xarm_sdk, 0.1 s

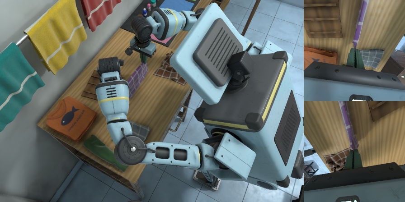R 584 -12 939, 0 0 -100, 100 1 0, 3. L 580 214 941, 1 0 -100, -100 0 -1, 3. Base. Camera 180 563 1811, 26 -40 -88, -86 -51 -2
right.set_servo_cartesian([584.0, -12.1, 939.4, -179.7, 0.0, 90.4])
right.set_gripper_position(21)
left.set_servo_cartesian([580.4, 214.4, 940.6, -179.7, -0.2, -90.0])
left.set_gripper_position(21)
base.move(0.0, 0.0, 0.0)

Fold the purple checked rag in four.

right.set_servo_cartesian([583.8, -12.2, 938.9, -179.7, 0.0, 90.3])
right.set_gripper_position(33)
left.set_servo_cartesian([580.3, 214.4, 940.5, -179.7, -0.2, -90.0])
left.set_gripper_position(33)
